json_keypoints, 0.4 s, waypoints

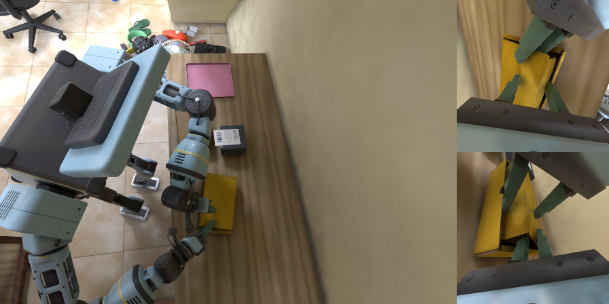R 533 -150 94, 51 82 -28, 35 10 93, 17. L 501 -105 99, 46 6 -89, -88 -12 -47, 52. Base. Camera 501 -232 1022, 3 38 -92, 97 22 12
{"right": {"points": [472.5, -247.7, 127.6, 526.6, -151.6, 76.8, 539.6, -147.9, 111.1]}, "left": {"points": [445.3, -112.1, 205.2, 469.0, -108.8, 82.3, 532.2, -100.3, 115.8]}, "base": [0.0, 0.0, 0.000]}

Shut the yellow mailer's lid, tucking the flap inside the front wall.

{"right": {"points": [442.0, -295.2, 158.2, 496.5, -199.6, 106.9, 509.6, -195.8, 141.0]}, "left": {"points": [447.5, -112.0, 205.3, 471.3, -108.4, 82.5, 533.8, -99.8, 115.5]}, "base": [0.1, 0.0, 0.000]}
